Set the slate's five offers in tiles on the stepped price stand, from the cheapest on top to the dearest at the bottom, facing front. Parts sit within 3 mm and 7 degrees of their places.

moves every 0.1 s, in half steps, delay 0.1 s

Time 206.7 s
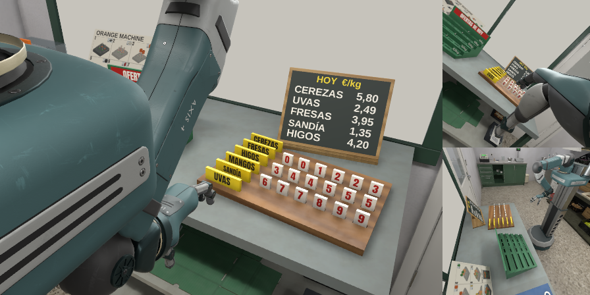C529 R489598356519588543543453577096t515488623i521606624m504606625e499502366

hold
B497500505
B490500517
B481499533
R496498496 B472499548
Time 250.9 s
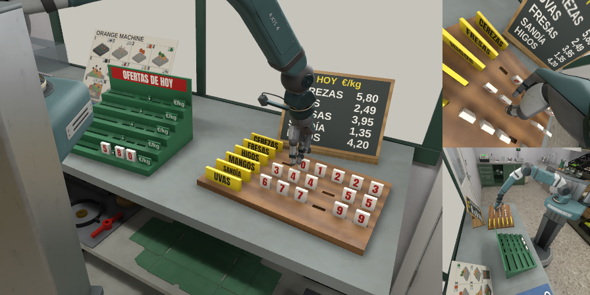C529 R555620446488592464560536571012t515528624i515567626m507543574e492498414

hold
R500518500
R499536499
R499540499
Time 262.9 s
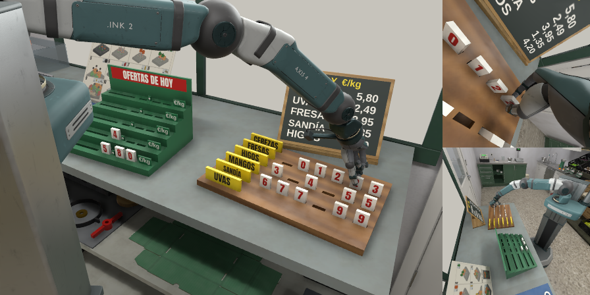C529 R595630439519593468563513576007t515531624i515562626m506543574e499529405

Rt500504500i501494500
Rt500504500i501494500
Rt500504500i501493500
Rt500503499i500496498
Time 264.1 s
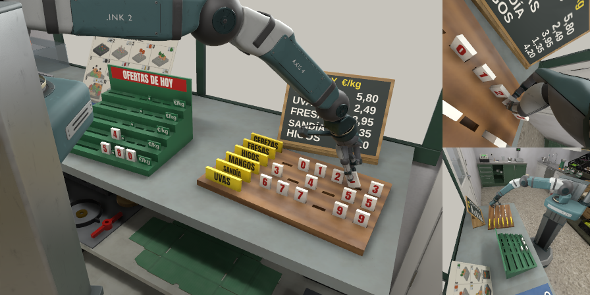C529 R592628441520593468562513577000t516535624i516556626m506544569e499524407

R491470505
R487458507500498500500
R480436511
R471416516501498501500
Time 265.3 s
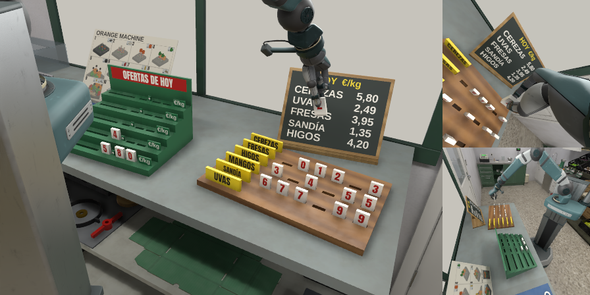C529 R560575453519595475559509580000t515535624i516556626m506544566e476466407

R397426525508502506500
R393434527510502507500
R387442527508502509500
R385450526508500509500
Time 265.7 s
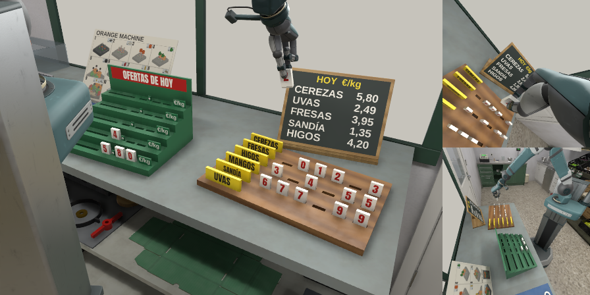C529 R540562458516597481560506580000t515535624i516556626m506544566e463455405

R379458526511500509500
R376466526511500509500
R375476528511500512500
R373486529511498512500
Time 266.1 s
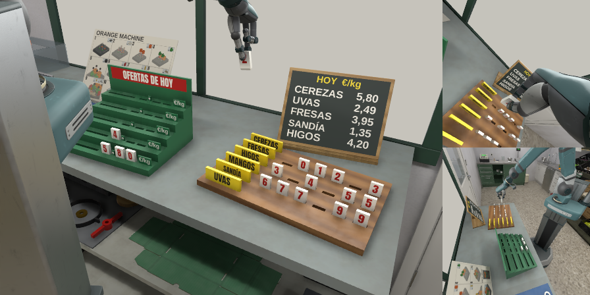C529 R511553464509599490559502580000t515535624i516556626m506544566e443443398

R372498528510496513500
R371506526510496513500
R372518528510494513500
R372528528510494513500
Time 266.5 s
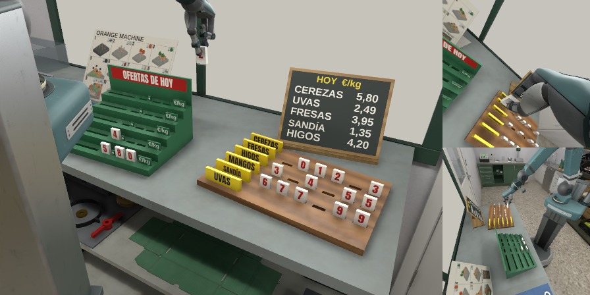C529 R488553468503600497557501582000t515535624i516556626m506544566e434440394

R376542526510492513500
R380554525508492514500
R386566525505492514500
R395578525507492513500
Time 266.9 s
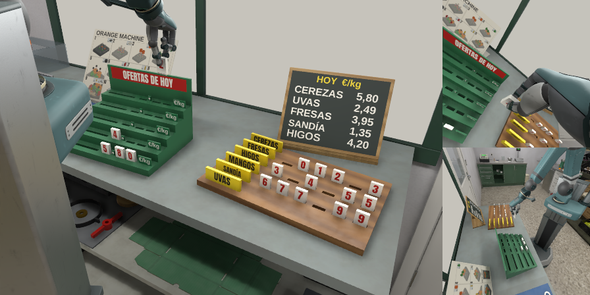C529 R462563473494600503552501585000t515535624i516556626m506544566e430440396

R405592524505492511500
R417604523504492510500
R432614521504494510500
R447618517504496507500
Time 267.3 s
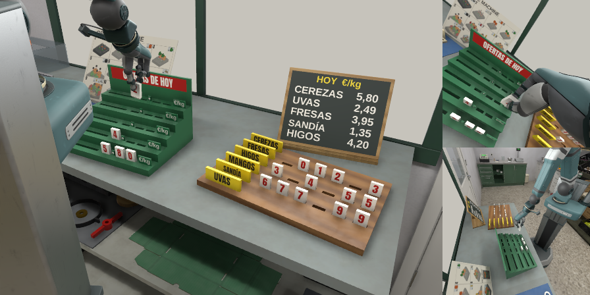C529 R444583478486599505547502588000t515536624i516556626m506544566e432447415

R463616513503498506500
R476608509
R487588507
R494562505501500501500
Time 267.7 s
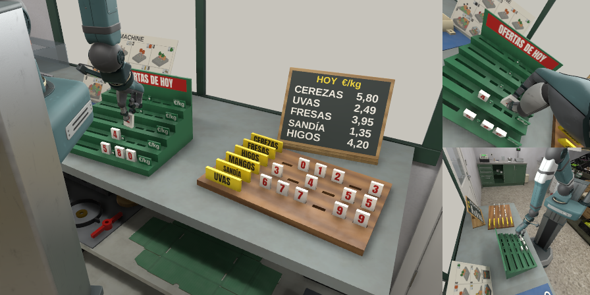C529 R437607480482598506546503589000t515536624i516556626m506544566e434466438

R499532501
hold
hold
hold
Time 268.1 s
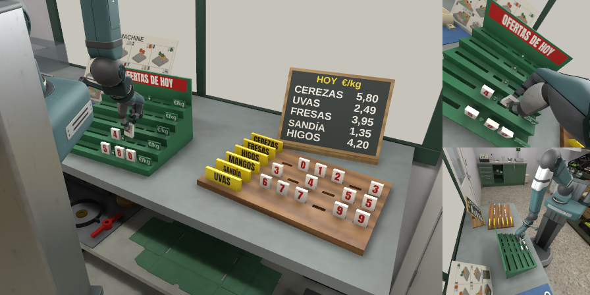C529 R437613481482598507546502589000t515536624i516556626m506544566e435474444

R503512506
R503524511503502500500
R500526508
R498520504501502501500
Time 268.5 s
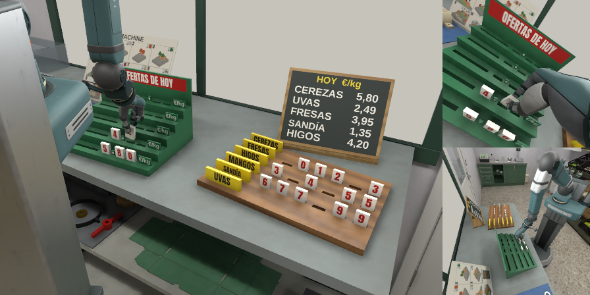C529 R437617482482598508547501588000t515536624i516556626m506544566e435478447

R499514501t500504499i501494498
R500512500
R500512500
R500508500
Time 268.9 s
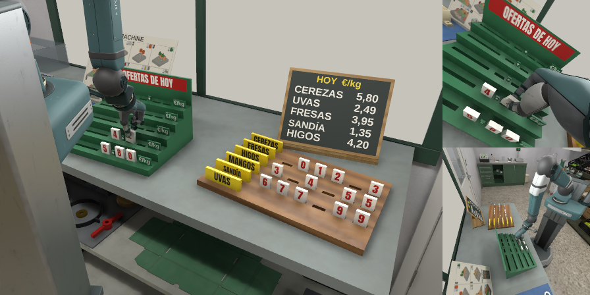C529 R437620483481598508547501588000t515535624i516555626m506544566e436481448

R499506501507500499500
R496506501511500497500
R494506500511500497500
R496504501511498497500
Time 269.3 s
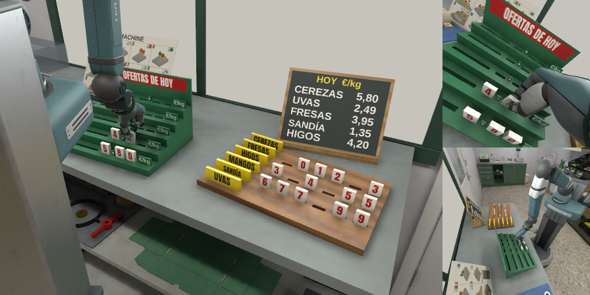C529 R436621483482597514547496588000t515535624i516555626m506544566e436483450

R497504500510498496500
R499506501509498497500
R499504501
hold
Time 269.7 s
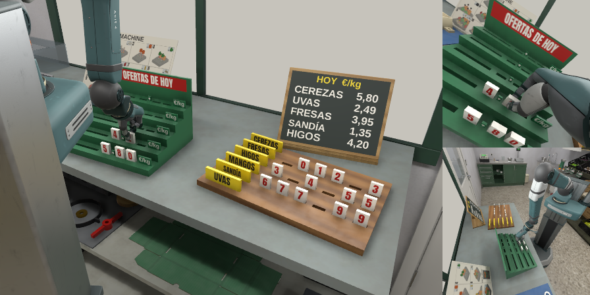C529 R436622483484597520546489588000t515535624i516555626m506544566e436487452

hold
Rt501503499i501496499
Rt500501500i500499500
Rt500499500i500501500
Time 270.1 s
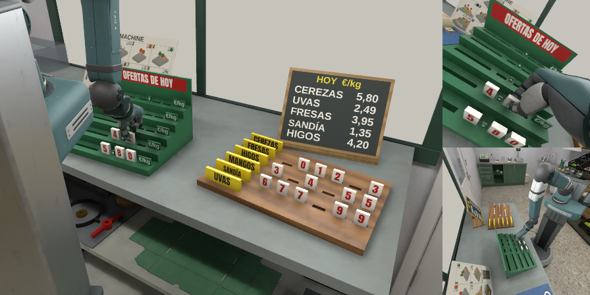C529 R436622483484597520546489588000t515535624i516556626m506544566e436487452

Rt500497500i500503500
Rt500495500i499505500
Ri499504500
Rt500499500i499505500m500500502
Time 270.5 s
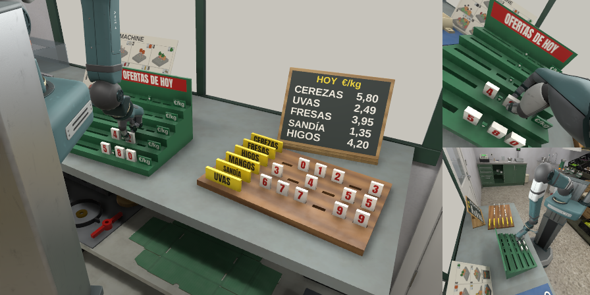C529 R436622483484597520546489588005t515531624i516559626m506544566e436487452

Rm500500505
R500498500
R499484499m500500505
R501468499i500501500m500500502
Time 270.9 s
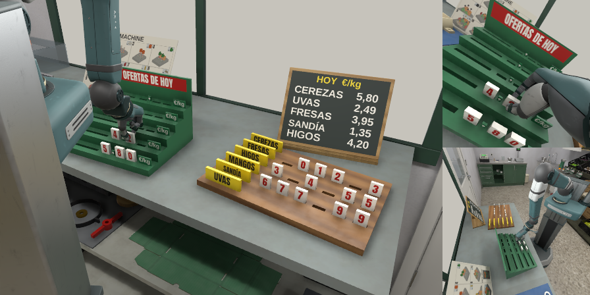C529 R436621483484597520546489588007t515531624i515562626m506543571e436487452

R514462495499502499500m500500502
R531464492497504497500t500497500i500502499m500500502
R558466489493508496500i500502500
R582470485490510493500
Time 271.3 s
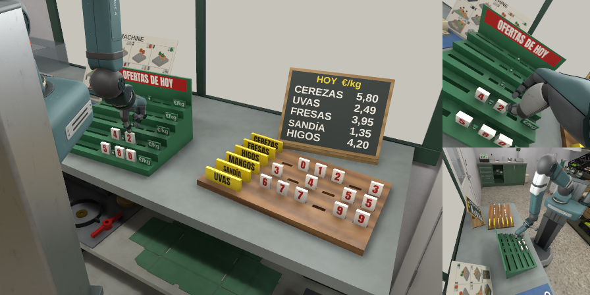C529 R441614482486597519547490587008t515530624i515563625m507543574e437479447

R602476483489512491500
R614482481486514491500
R619486481486514491500
R621490479486512491500
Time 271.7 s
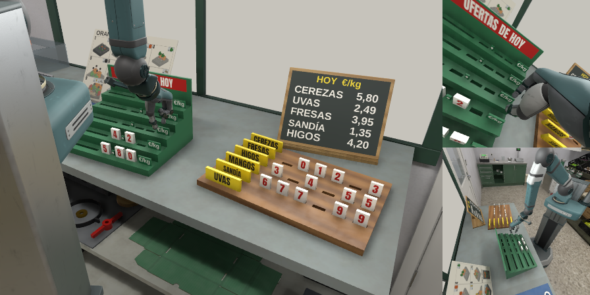C529 R466609478494599510556495582011t515528624i515565626m507543574e450471436

R624492479485510492500
R624494479485510495500
R624498479485510495500
R622500478485506495500
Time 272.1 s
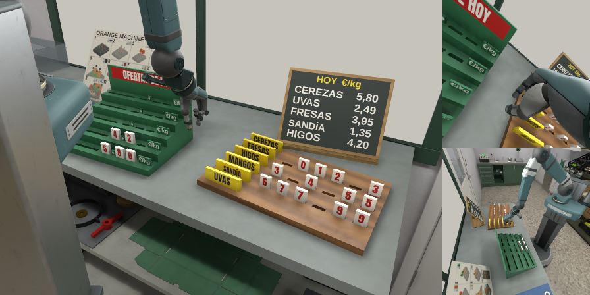C529 R489607474498600500562501579011t515528624i515565626m507543574e459470430

R622502478485504495500
R621502479486504497500
R621506479487504498500
R621508479487502498500
